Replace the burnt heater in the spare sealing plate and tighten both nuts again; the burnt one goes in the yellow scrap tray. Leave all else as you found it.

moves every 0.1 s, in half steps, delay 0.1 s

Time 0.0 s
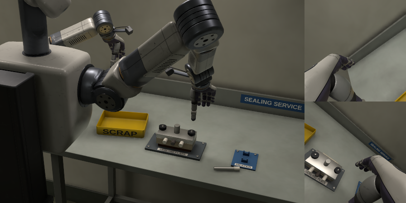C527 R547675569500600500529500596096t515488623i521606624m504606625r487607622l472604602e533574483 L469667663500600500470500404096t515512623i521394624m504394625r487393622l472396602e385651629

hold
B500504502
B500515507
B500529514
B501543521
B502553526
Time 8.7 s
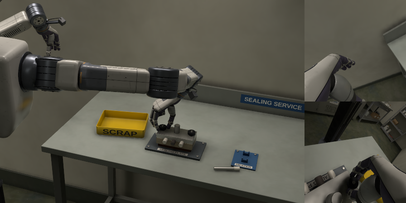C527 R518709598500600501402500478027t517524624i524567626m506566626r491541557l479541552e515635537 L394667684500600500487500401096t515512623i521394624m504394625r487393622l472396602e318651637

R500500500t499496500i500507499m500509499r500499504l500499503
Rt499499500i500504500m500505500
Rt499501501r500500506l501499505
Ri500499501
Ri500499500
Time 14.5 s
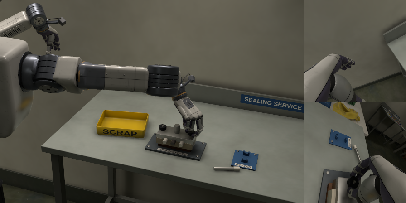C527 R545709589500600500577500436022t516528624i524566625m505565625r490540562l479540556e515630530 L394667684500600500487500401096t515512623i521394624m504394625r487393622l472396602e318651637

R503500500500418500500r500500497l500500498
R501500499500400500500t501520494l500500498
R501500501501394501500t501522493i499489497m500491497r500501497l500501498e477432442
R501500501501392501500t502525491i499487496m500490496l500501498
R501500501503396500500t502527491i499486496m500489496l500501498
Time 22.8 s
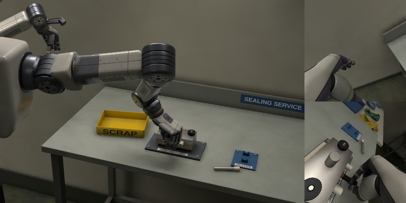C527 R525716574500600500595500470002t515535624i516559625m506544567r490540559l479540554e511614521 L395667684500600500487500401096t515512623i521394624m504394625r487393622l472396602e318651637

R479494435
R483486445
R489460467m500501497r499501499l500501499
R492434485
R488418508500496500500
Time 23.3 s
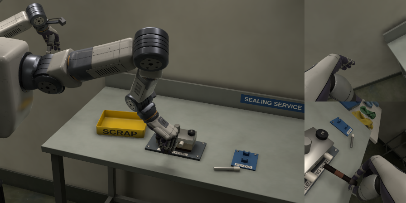C527 R521710560500600500595500470002t515535624i516559625m507545564r490541557l478541552e506602515 L395667684500600500487500401096t515512623i521394624m504394625r487393622l472396602e318651637

R478420526500488500500r500502499l500501499
R463448555500478500500
R451482583500468500500
R443508603499462501500
R439516615500458500500
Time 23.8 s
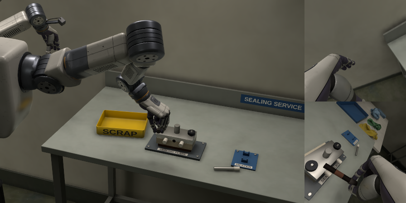C527 R512697573500600500599500488002t515535624i516559625m507545562r490543556l478542551e502596513 L394667684500600500487500401096t515512623i521394624m504394625r487393622l472396602e318651637

R435516616500458500500
R432514616501458501500
R432514616501456501500
R437514612501458499500
R444512596501464499500
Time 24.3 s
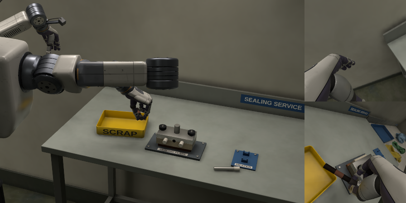C527 R493702606500600499595500530002t515535624i516559625m507545562r490543556l478542551e515633533 L395667684500600500487500401096t515512623i521394624m504394625r487393622l472396602e318651637

R454510580501470501500
R468508554501480501500e492554542
R479504533501488499500e496528528
R489500515501494499500e498512513
Re500506500
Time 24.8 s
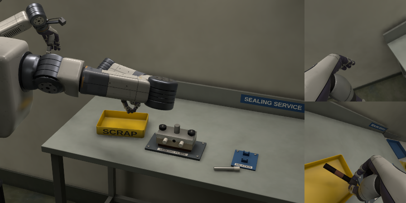C527 R486703620501600499589500545002t515535624i516559625m507545562r490543556l478542551e514647542 L395667684500600500487500401096t515512623i521394624m504394625r487393622l472396602e318651637

R500500500501500501500
hold
hold
R500514500
R500530500
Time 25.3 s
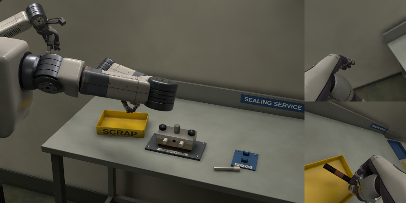C527 R486703620500600500589500546002t515535624i516559625m507545562r490543556l478542551e514648542 L395667684500600500487500401096t515512623i521394624m504394625r487393622l472396602e318651637

R500550500
R501564499
R500572500
R500570500
R500554500
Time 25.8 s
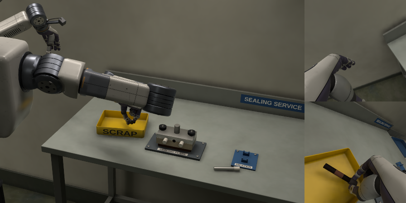C527 R486718620500600500589500546002t515535624i516559625m507545562r490543556l478542551e513653542 L395667684500600500487500401096t515512623i521394624m504394625r487393622l472396602e318651637

R500536500t503520492i504480492
R500520500t501507498i501493498
Rt500499500i500501500
Rt500497500i499503500
Rt500495500i499505500
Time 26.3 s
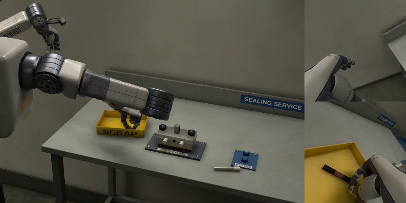C527 R486725620500600500589500546005t515533625i516561625m507545562r490543556l478542551e511657543 L394667684500600500487500401096t515512623i521394624m504394625r487393622l472396602e318651637

Rt501492500i499507500m500499505r500498504l501498503
Ri499507500m500499504r500499504l501497504
Rt500497500i499504500m500499508r500498507l500498504
R500498500i500501500m500500503
R500486500i500498500m500500502r500500504l500500502
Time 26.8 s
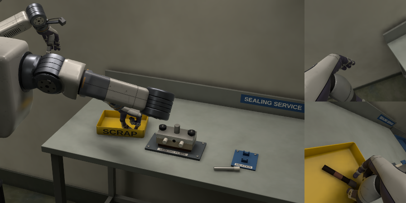C527 R486725620500600500589500546016t515526624i515569625m507544568r490541561l478540555e511657543 L395667684500600500487500401096t515512623i521394624m504394625r487393622l472396602e318651637

R500470500m500500502r500500502
R500446500r500500502l501500502
R500432500
R500436500m500500502r500500502l500500502
R499458499m500500502l500500502
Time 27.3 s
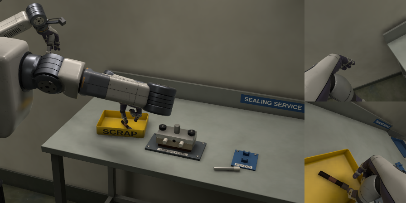C527 R486712620500600500589500546014t515526624i515567625m507544571r490541565l479540558e513651542 L395667684500600500487500401096t515512623i521394624m504394625r487393622l472396602e318651637

R500480500
Rm499500502
R500500500
R500500500
Ri500501500m500500501
Rt500496501i500506501m500500505
Rt500485502i500518502m499505523
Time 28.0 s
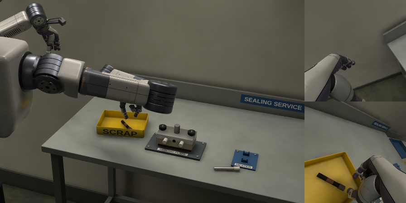C527 R486710620500600500589500546014t515526624i515567625m506543574r490541566l478540559e513650542 L395667684500600500487500401096t515512623i521394624m504394625r487393622l472396602e318651637

Rt500471501i503527501m498528544
Rt500467498i506530498m499552544
Rt500475497i506521497m501553528
Ri506511497m502539508
Rm502519501
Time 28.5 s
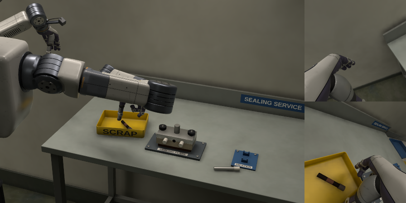C527 R486710620500600500589500546093t515491624i521604625m505594626r490541566l478540559e513650542 L395667684500600500487500401096t515512623i521394624m504394625r487393622l472396602e318651637

hold
R500498500t500505501i500496500m500493499
R500486500t500511502i500491500m500488500
R501472499t500515501
R512450492500496500500t500513500m500488500
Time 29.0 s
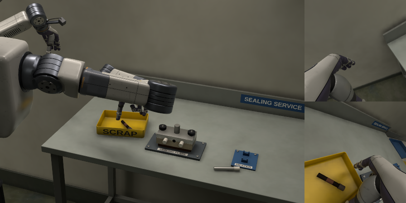C527 R486708620500600500589500546085t515495625i523594627m506597625r490541566l478540559e513649542 L395667684500600500487500401096t515512623i521394624m504394625r487393622l472396602e318651637

R529434482500490500500t500510500i500494499m500488500
R558444463500482500500t500511500i500490500m500488500
R582470444500474500500t500512500i500490500m500488500e488324400
R601486430500468500500t500510500i500490500m500488500
R608494426500466500500t500509500i500489500m500487500
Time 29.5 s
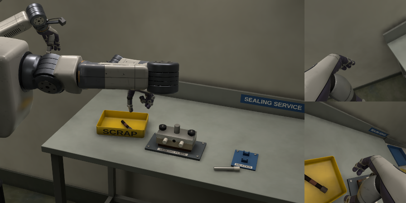C527 R497697613500600500583500556056t515512625i523584626m506581626r490541566l478540559e514624528 L395667684500600500487500401096t515512623i521394624m504394625r487393622l472396602e318651637

R611498423500464500500t500509500i500488500m500493500
R613500425501464501500t500509500i500489500m500494500
R611502426501464501500t500503500
R611502426500464500500t500504500
R613500425500464500500t501506499i500495499m500495499r500500499
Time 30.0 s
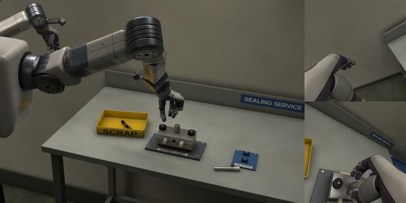C527 R525696593500600500561500579029t515524625i523568626m506568626r490541566l478540559e500592514 L394667684500600500487500401096t515512623i521394624m504394625r487393622l472396602e317651637

R611498429501464501500t500502500i500499500m500499500r500499500
R611498429501464501500e515502562
R608500429501464501500i500502500e530536530
R610502425500464500500m500501500e539560516
R608502426500464500500e542576510
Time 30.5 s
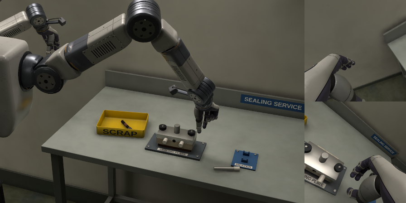C527 R558696571500600500529500596025t515527625i523566626m506566626r490540566l478540559e503590530 L394667684500600500487500401096t515512623i521394624m504394625r487393622l472396602e317651637

R598504432500468500500
R588506442501472499500
R573524453501478499500
R555550466500484500500
R534560478499490499500
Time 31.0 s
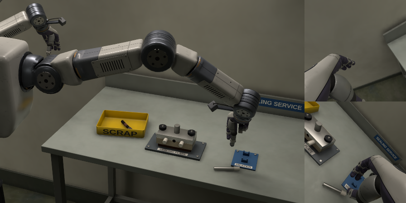C527 R580700556499600500504500600025t515526625i523567625m506567625r490540566l478540559e513618530 L394667684500600500487500401096t515512623i521394624m504394625r487393622l472396602e317651637

R516548491
R504524499
hold
hold
R501498501500500500500
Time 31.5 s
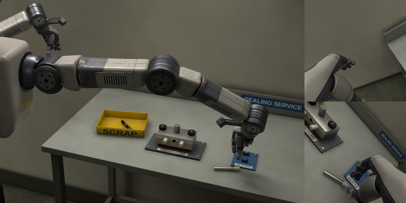C527 R583708554500600500500500600025t515526625i523567625m506567625r490540566l478540559e514626530 L395667684500600500487500401096t515512623i521394624m504394625r487393622l472396602e318651637

hold
hold
R499500501
R491504505
R484508509500498500500
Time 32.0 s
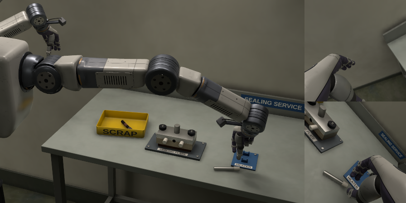C527 R583708554500600500500500600025t515526625i523567625m506567625r490540566l478540559e514625530 L395667684500600500487500401096t515512623i521394624m504394625r487393622l472396602e318651637

R474518516
R469528520500498500500
R478542515
R493552507
R499558501
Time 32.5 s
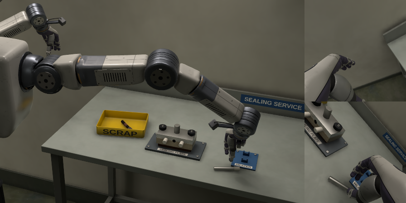C527 R578714557500600500499500600025t515526625i523567625m506567625r490540566l478540559e514623530 L394667684500600500487500401096t515512623i521394624m504394625r487393622l472396602e318651637

R501556499
R500544500
R500530500t500506500i500495500m500495500
R500512500
Rt500506500i500495500m500494500
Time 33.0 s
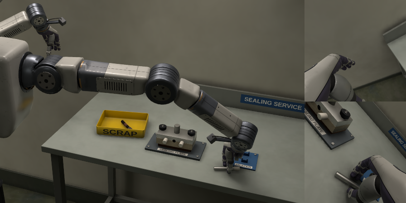C527 R578726558500600500499500600024t515527625i523566625m506566626r490540566l478540559e515634530 L395667684500600500487500401096t515512623i521394624m504394625r487393622l472396602e318651637

Rt500506500i500495500m500494500
Rt500507499i500495500m500494500
Rt500507499i500495500m500494500
Ri500495500m500499499
Rt500504499i500499500m500498499
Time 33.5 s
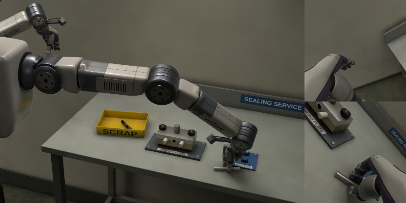C527 R578726557500600500499500600010t515533625i524558626m507558626r490540566l478540559e515634530 L394667684500600500487500401096t515512623i521394624m504394625r487393622l472396602e318651637

Rt501509497i499497498m500496498r500501498l501500499
Rt501513496i499496498m499494498r500500497l501500497
R500504500i499495498
R500492500r500500497
R500474500r500500497l500500498
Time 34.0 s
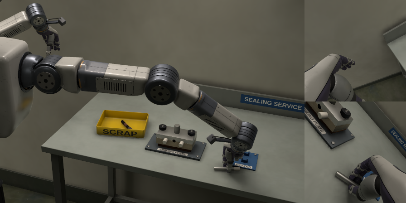C527 R578726557500600500499500600008t515534625i524558625m506557626r490540563l479540556e515634530 L394667684500600500487500401096t515512623i521394624m504394625r487393622l472396602e318651637

R501446501l500500498
R499428501500498500500m500494497r500500497l500501498
R492434500500486500500
R484454501500472500500r500501497l500501498
R476478506500450500500
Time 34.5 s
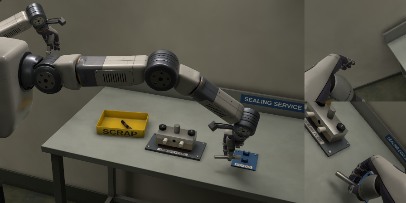C527 R576712558500600500489500599008t515534625i524558625m506557625r490540559l479541554e514622530 L394667684500600500487500401096t515512623i521394624m504394625r487393622l472396602e318651637

R467494508500430500500
R456502508500414503500r500501498l500501498
R453500508500408503500
R450498508499404501500
R450498508499404501500r499501499
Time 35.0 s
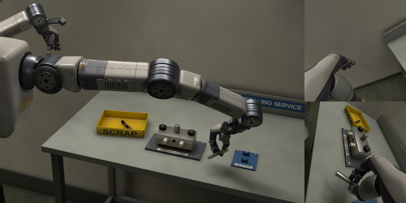C527 R567711560500600500431500572008t515534625i524558625m506557625r490541557l478542551e515630531 L395667684500600500487500401096t515512623i521394624m504394625r487393622l472396602e318651637

R449498509499404501500
R450498510500406500500
R450498510500404500500
R451498509499404501500
R450496510499404501500
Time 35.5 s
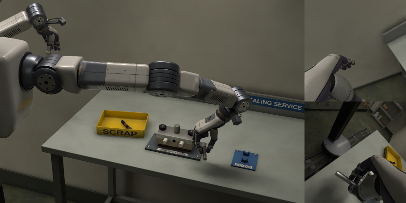C527 R554711562501600500400500493008t515534625i524558625m506557625r490542556l478542551e515631532 L395667684500600500487500401096t515512623i521394624m504394625r487393622l472396602e318651637

R450498510500406500500
R450498508500406500500
R450498508500404500500
R450498508500404500500
R450498508499408501500
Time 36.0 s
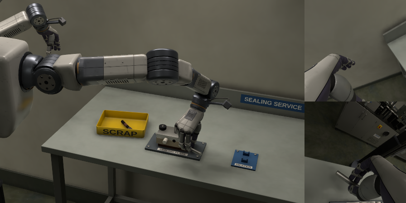C527 R541710564501600500442501419008t515534625i524558625m506557625r490542556l478542551e514621531 L395667684500600500487500401096t515512623i521394624m504394625r487393622l472396602e318651637

R450498508497406500500
R450498510500404500500
R451498509500406500500
R450498508500408500500
R450498508500408500500
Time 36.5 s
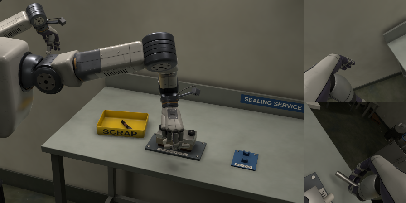C527 R528710566501600500524500403008t515534625i524558625m506557625r490542556l478542551e511609531 L395667684500600500487500401096t515512623i521394624m504394625r487393622l472396602e318651637

R454500509500412500500
R468512513500428500500
R481524515500446500500
R495532515500470500500
R505528514
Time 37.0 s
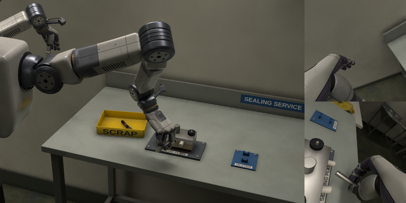C527 R520713569501600501578500437008t515534625i524558625m506557625r490542556l478542551e509603532 L394667684500600500487500401096t515512623i521394624m504394625r487393622l472396602e318651637

R507518510500498500500
hold
hold
hold
R503496503500496500500
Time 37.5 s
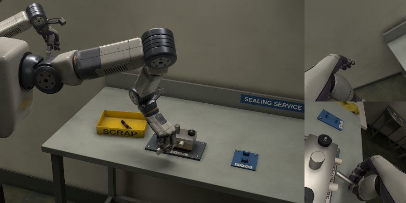C527 R520716571501600501579500439008t515534625i524558625m506557625r490542556l478542551e511607533 L394667684500600500487500401096t515512623i521394624m504394625r487393622l472396602e318651637

R507496510500494500500
R506496513501494499500
R505500512
R502500509500500500500
R502500509
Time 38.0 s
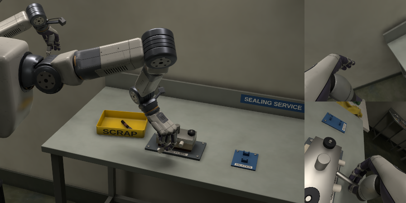C527 R522716574501600501581500442008t515534625i524558625m506557625r490542556l478542551e511607533 L395667684500600500487500401096t515512623i521394624m504394625r487393622l472396602e318651637

hold
R500500503500498500500
R500498503500494500500
R503498500500488500500
R507500496500478500500
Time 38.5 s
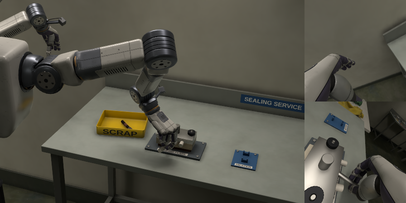C527 R522715575501600501583500444008t515534625i524558625m506557625r490542556l478542551e511608533 L395667684500600500487500401096t515512623i521394624m504394625r487393622l472396602e318651637

R512500495500470500500i499494498m500496498r500501500
R512498495500470500500
R513498496500472500500
R510500499500476500500
R508500500500482500500
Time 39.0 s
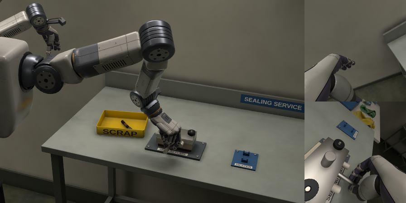C527 R525715574501600501594500466008t515534625i524558625m507557625r490543556l478542551e509602533 L395667684500600500487500401096t515512623i521394624m504394625r487393622l472396602e318651637

R506500503500490500500
R504500504500494500500
hold
hold
hold
R501498501
